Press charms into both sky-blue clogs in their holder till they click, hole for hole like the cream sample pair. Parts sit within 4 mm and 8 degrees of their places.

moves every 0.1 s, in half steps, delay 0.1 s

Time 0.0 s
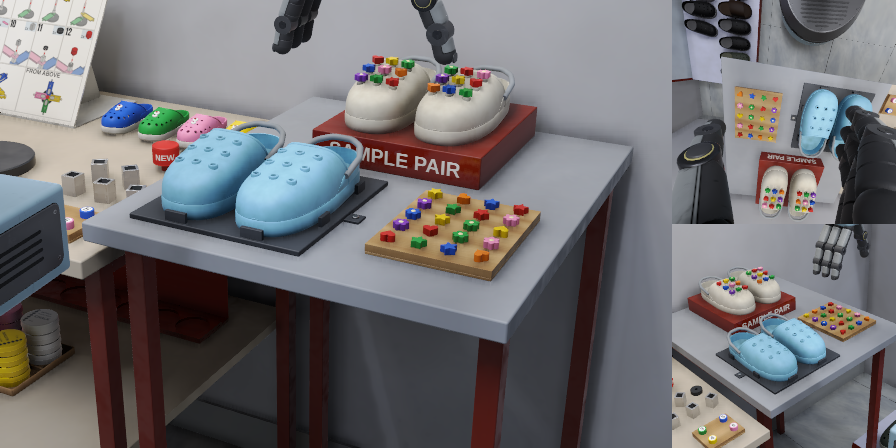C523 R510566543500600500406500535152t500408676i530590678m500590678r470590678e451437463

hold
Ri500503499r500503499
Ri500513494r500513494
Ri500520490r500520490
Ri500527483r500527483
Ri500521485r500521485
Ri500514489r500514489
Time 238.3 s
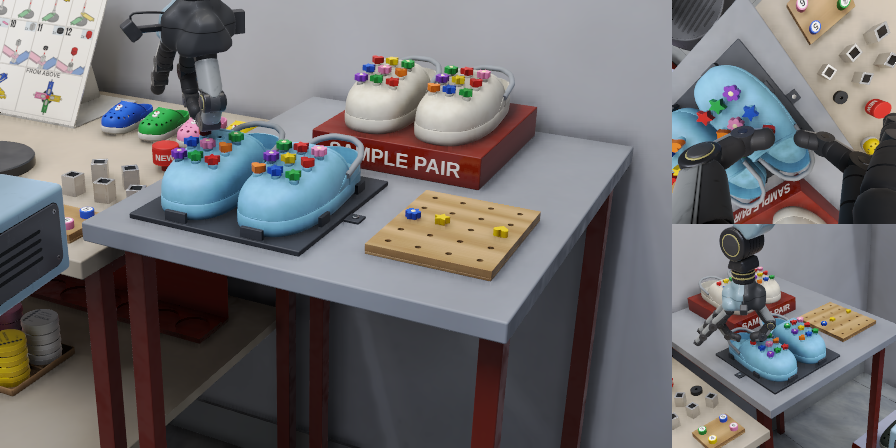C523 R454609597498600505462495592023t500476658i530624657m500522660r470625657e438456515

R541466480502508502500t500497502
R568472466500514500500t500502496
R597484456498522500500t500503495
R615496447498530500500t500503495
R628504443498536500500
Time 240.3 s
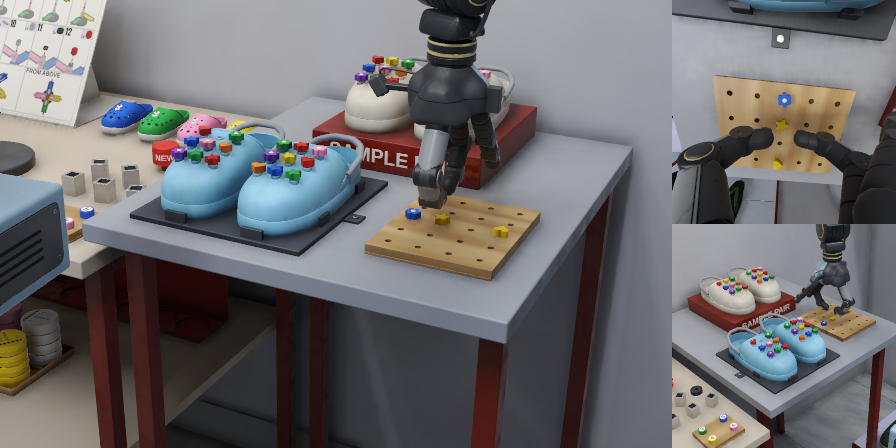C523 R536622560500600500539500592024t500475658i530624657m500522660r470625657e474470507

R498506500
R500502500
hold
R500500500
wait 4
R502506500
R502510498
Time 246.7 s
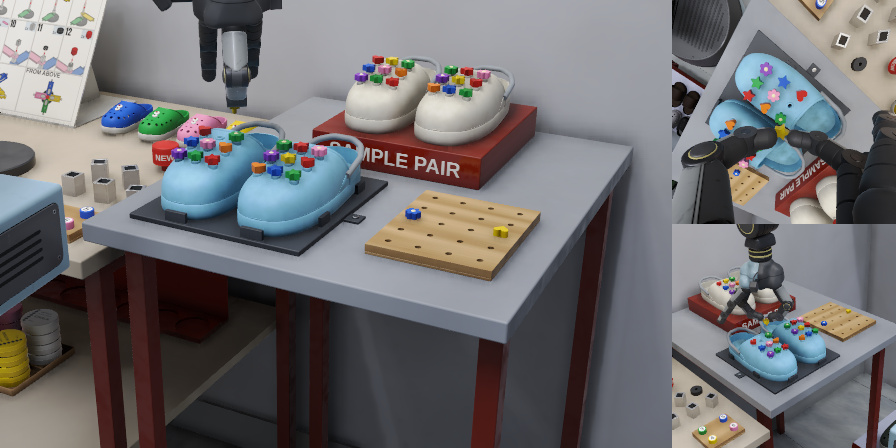C523 R466599588501600500484500599011t500479658i530616664m500514660r470618662e437451508

R479524509
R492520504
R498516500
R498510500
hold
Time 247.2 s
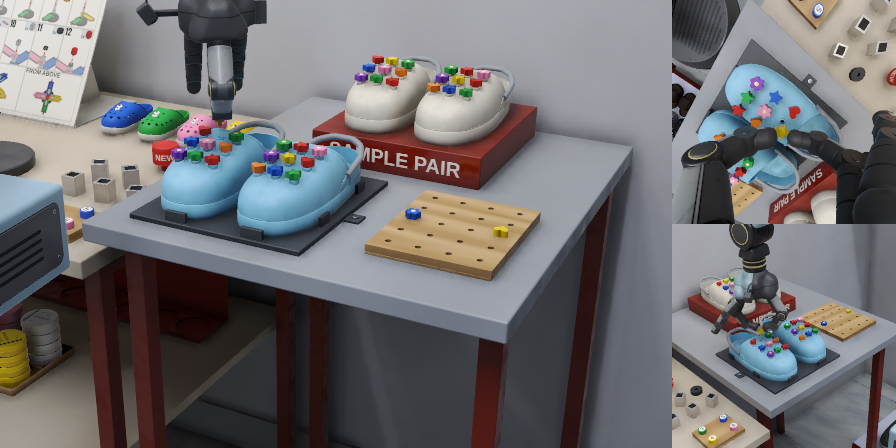C523 R462604589500600500483500599011t500479658i530616664m500514661r470618662e436453511

R500500500
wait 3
R500500500
hold
hold
R500506500
R500510502
R500514502
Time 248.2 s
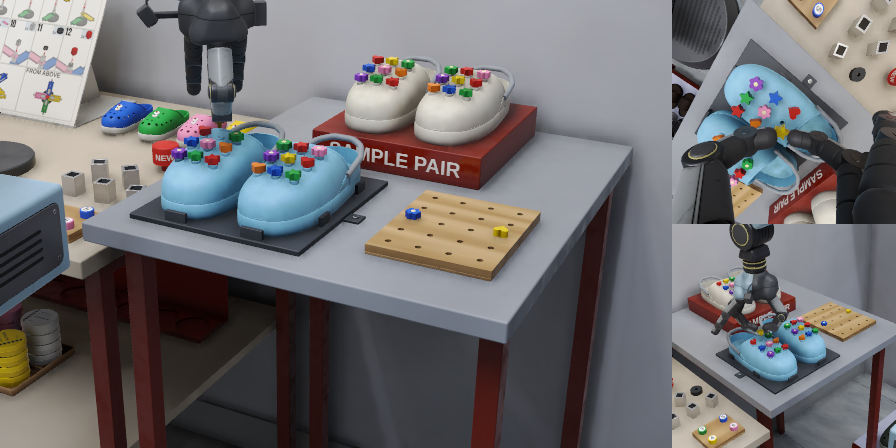C523 R462605589500600500483500599012t500479659i530616664m500514661r470618662e436453512

R500512502
R500510498
R500508498
R500508500
R500510500
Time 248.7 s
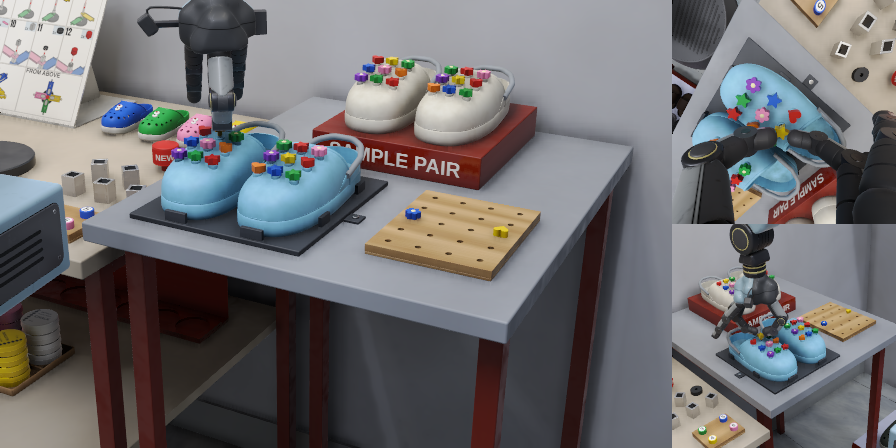C523 R462608590500600500483500599012t500479659i530616664m500514661r470618662e437455513

R502510500
R502508498
hold
hold
Rt500502499i500502499m500497499r500502499
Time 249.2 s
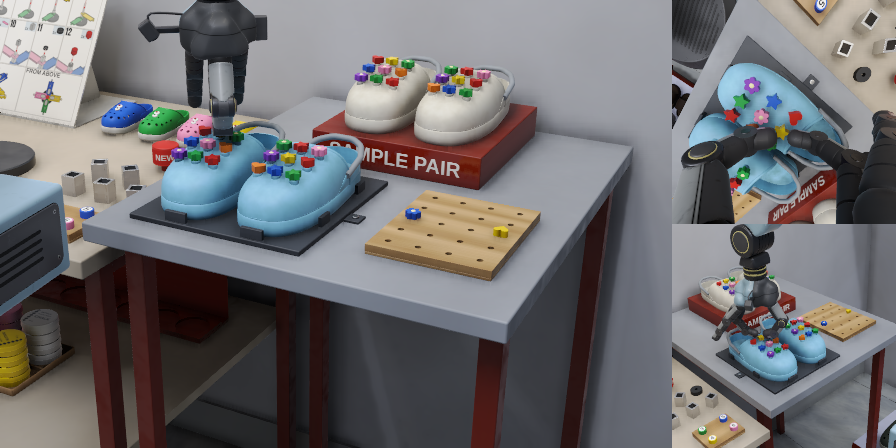C523 R462609590500600500483500599012t500479659i530617663m500514661r470619662e437456514

R500500500t500500501i500501500m500499500r500501500
Rt500499500i500499501m500501500r500499500
Ri500498501r500498501
Rt500498500m500502500
Rt500498500m500502500
R500498500t500495500i500504497m500507500r500503498
R500496500t500496499i500506495r500505496
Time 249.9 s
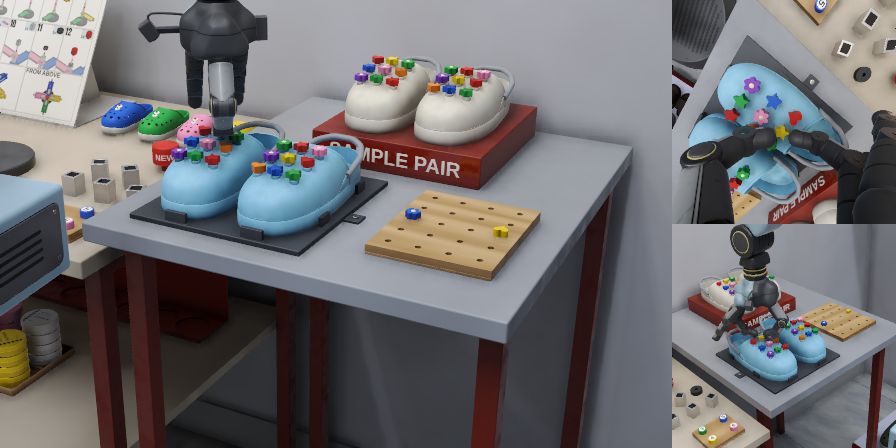C523 R462609590500600500483500599015t500478659i530616664m500516661r470618662e437456514

R500494500t500498499i500507495r500505496
R500492500i500505496r500504497
R498492506502500500500i500503497
R497490512506500500500i500501499m500501499r500501499
R497494518508500500500i500501499
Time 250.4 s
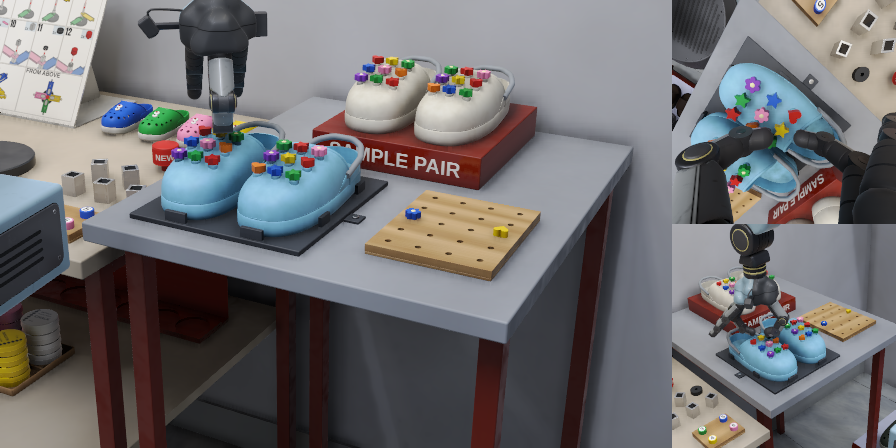C523 R462608590500600500483500599024t500475658i530624658m500522661r470625657e437455514

R497498520510500501500t500501500
R497504518
R497508512504500500500
R498512504
R500516500502500500500
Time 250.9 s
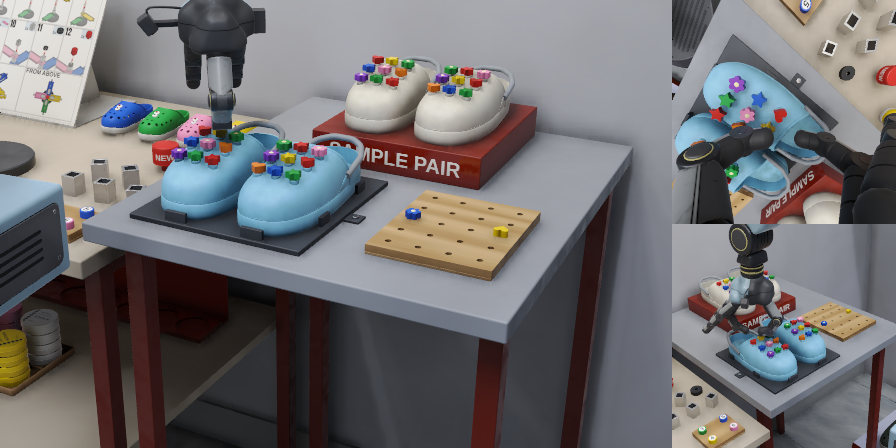C523 R461608594499600506483494598024t500475658i530625657m500523660r470624657e438455513

R500518500
R500522500
R500524502t500498503
R500524502
R500522504t500497506
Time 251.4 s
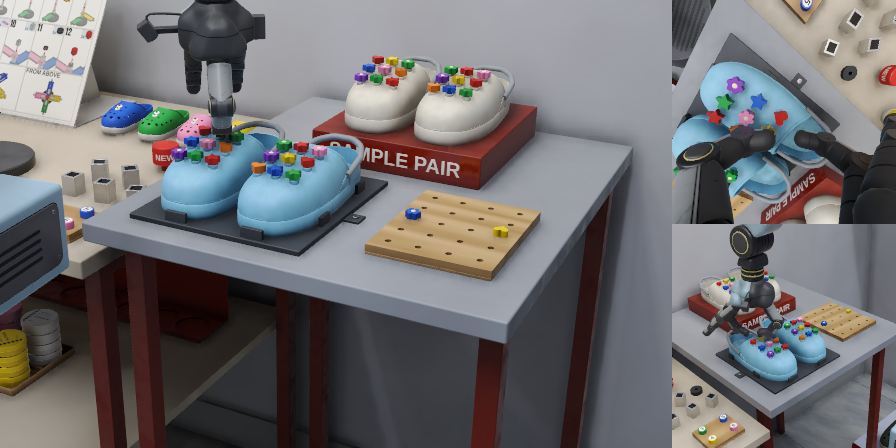C523 R461610594499600506483494598022t500477654i530625657m500523660r470624657e438456515

Rt500496507
Rt500495508
hold
Rt500494509
R500512504t500488509m500505500
R500496504t500483509m500508500
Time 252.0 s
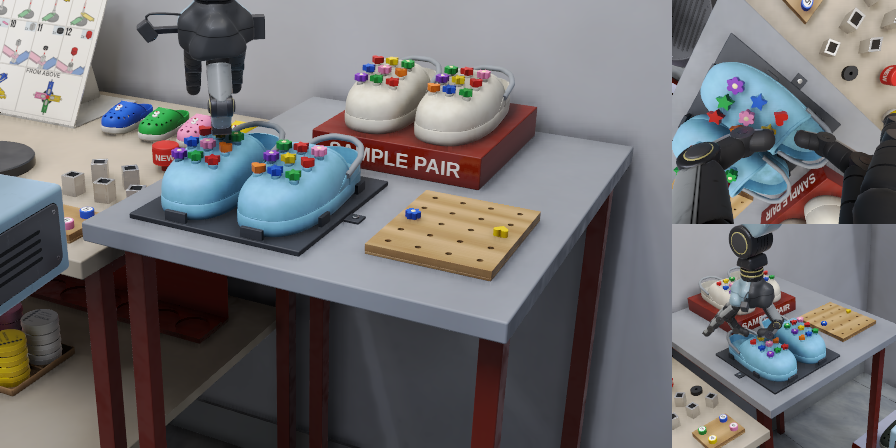C523 R461610594500600505483495598023t500477655i530625657m500523660r470624657e438456515

R500478500t500477509m500511500
R500462494t500472510m500511505
R501444484t500471510m500511510
R500428472500500500500t500492509m500510514
R501420448496500500500t500503507m500508512
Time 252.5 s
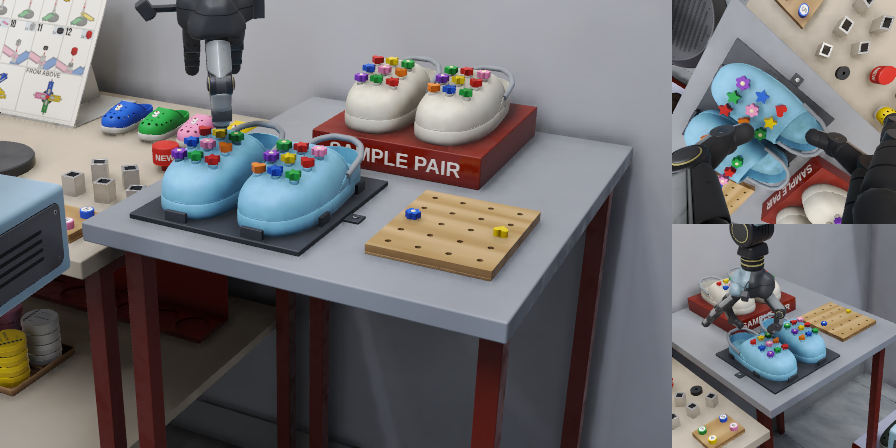C523 R461601593499600506483494598071t500445669i530625657m500540668r470624657e436452510

R503420422494500500500t500509504
R504430406492500500500t500507501m500501502
R504440406
R503452420494500500500
R504460434494500500500t500501500
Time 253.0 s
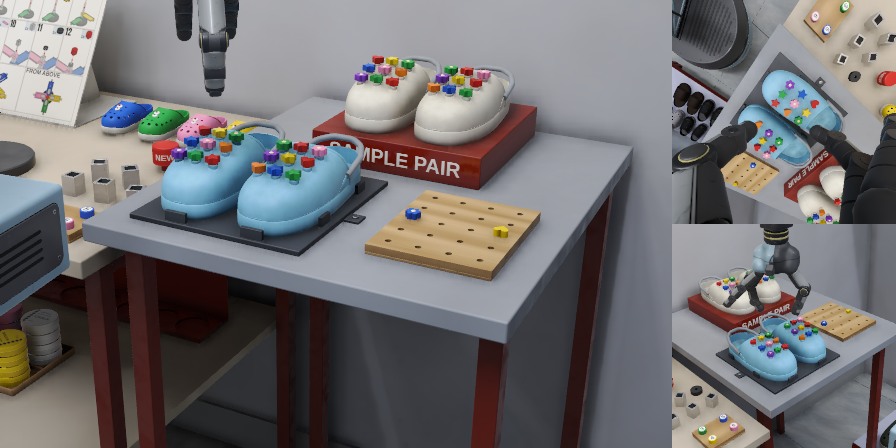C523 R462583573500600503483497598070t500452675i530625657m500545677r470624657e431439491

R503466450
R502470464496500500500
R501474476
R501480486
R500484494
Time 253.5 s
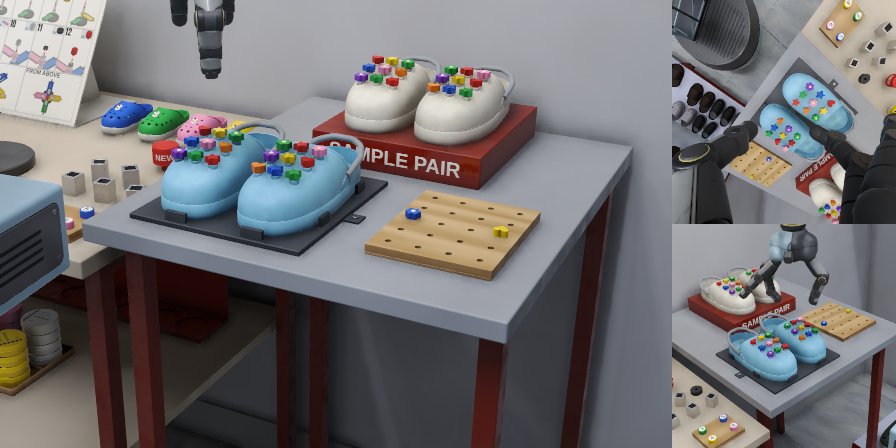C523 R462575563501600501483499598070t500452675i530625657m500545676r470624657e426434479

R500488498
hold
hold
hold
hold
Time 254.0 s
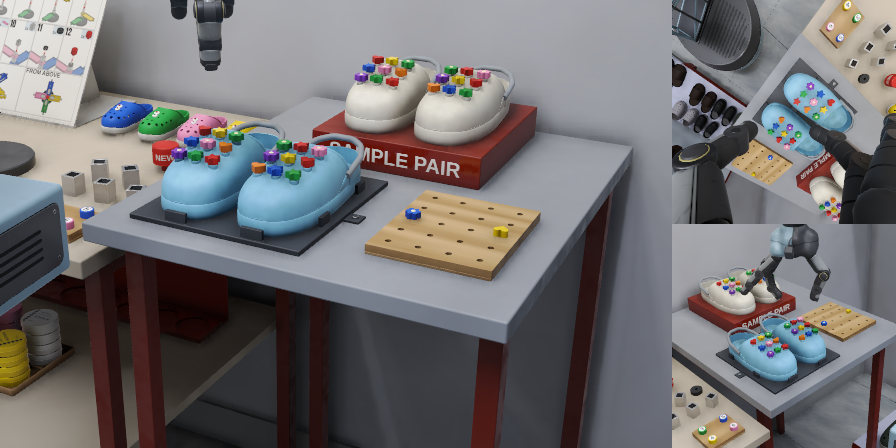C523 R462573562501600500483500599070t500453675i530625657m500545676r470624657e425433477

hold
hold
hold
hold
hold
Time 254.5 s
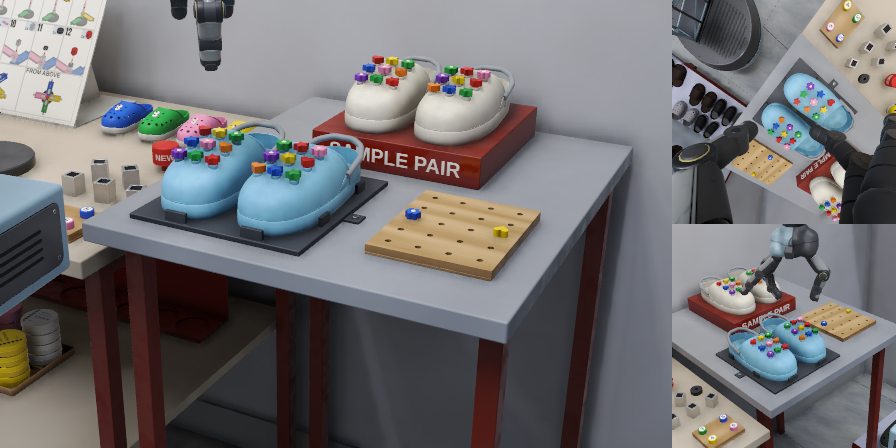C523 R462573562501600500483500599070t500453675i530625657m500545676r470624657e426433477

done
